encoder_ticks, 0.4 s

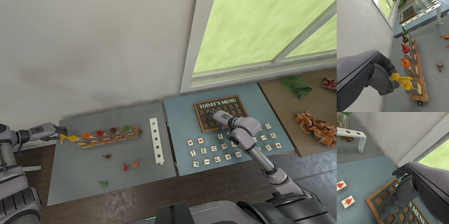R joints -27 42 131 35 -58 1, 350 -330 1013, 0 0 -100, 91 42 0, 96, tips 15 -12 123, 26 105 124, 5 106 125, -16 106 122, -40 102 103. L joints 25 51 59 81 -91 -84, 453 582 1030, 0 0 -100, -47 88 0, 20, tips 14 -27 123, 22 -63 125, 5 -62 125, -12 -43 56, -28 -40 51. Torso joints 622. Base. Camera 215 -11 1710, 35 -7 -93, -20 -98 0
1736,2522,3542,2452,1385,2064,96,15,-12,123,26,105,124,5,106,125,-16,106,122,-40,102,103,2335,2627,2720,2975,1016,1090,20,14,-27,123,22,-63,125,5,-62,125,-12,-43,56,-28,-40,51,622,0,0,2048

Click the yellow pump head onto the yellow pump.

1736,2522,3542,2451,1385,2064,96,15,-12,123,26,105,124,5,106,125,-16,106,122,-40,102,103,2333,2632,2727,2981,1013,1096,5,24,-82,87,19,-32,109,5,-31,105,-12,-43,56,-27,-40,50,623,0,0,2048
